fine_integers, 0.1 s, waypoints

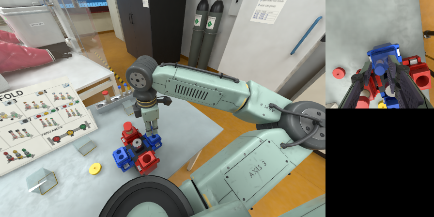R 509 -55 154, 1 0 -100, -100 -8 -1, 30. Base. Head -17 46. Camera 233 -24 550, 67 -20 -72, -29 -96 0
50944,-5542,15375,-23003,21322,-71,3038,0,0,0,-2981,8008

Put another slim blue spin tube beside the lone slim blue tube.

50944,-5542,15675,-23026,21352,51,3444,13,-28,-3,-2970,8007
